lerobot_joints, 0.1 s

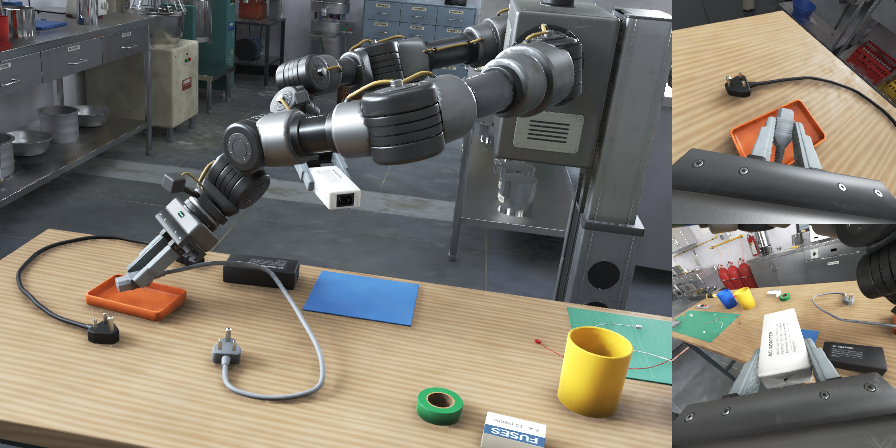R joints 75 -24 -78 44 -52 34 -137, 414 341 151, -49 79 -37, 86 51 -4, 55. L joints 80 61 -97 85 -44 -45 -39, 647 593 51, 59 47 -66, 65 -76 4, 24. Torso joints 727. Camera 197 1571 555, 15 -92 -36, -98 -18 7
{"right_j1.pos": 75.3, "right_j2.pos": -23.8, "right_j3.pos": -78.1, "right_j4.pos": 44.1, "right_j5.pos": -51.8, "right_j6.pos": 34.4, "right_j7.pos": -137.1, "right_grip.pos": 50, "left_j1.pos": 80.1, "left_j2.pos": 61.4, "left_j3.pos": -97.2, "left_j4.pos": 85.0, "left_j5.pos": -43.8, "left_j6.pos": -44.6, "left_j7.pos": -38.5, "left_grip.pos": 22, "t1.pos": 726.9}

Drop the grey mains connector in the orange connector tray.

{"right_j1.pos": 75.3, "right_j2.pos": -23.7, "right_j3.pos": -78.0, "right_j4.pos": 44.2, "right_j5.pos": -51.8, "right_j6.pos": 34.5, "right_j7.pos": -137.1, "right_grip.pos": 41, "left_j1.pos": 79.5, "left_j2.pos": 61.1, "left_j3.pos": -97.4, "left_j4.pos": 84.6, "left_j5.pos": -42.9, "left_j6.pos": -44.6, "left_j7.pos": -38.8, "left_grip.pos": 0, "t1.pos": 726.9}
